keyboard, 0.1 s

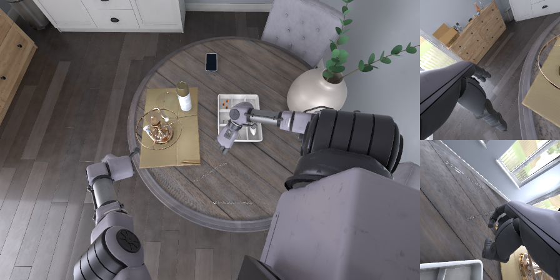R 71 897 331, -21 98 7, -43 -3 -90, 13, tips 15 27 108, 23 65 109, 5 44 74, -11 40 66, -27 38 59. L -384 813 206, 0 100 0, 91 0 -41, 96, tips 15 12 123, 26 -105 124, 5 -106 125, -16 -106 122, -40 -102 103. Base. Camera 983, 0 93 37, 100 0 0

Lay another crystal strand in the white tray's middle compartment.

R> a4 f1 s7 q4 j1
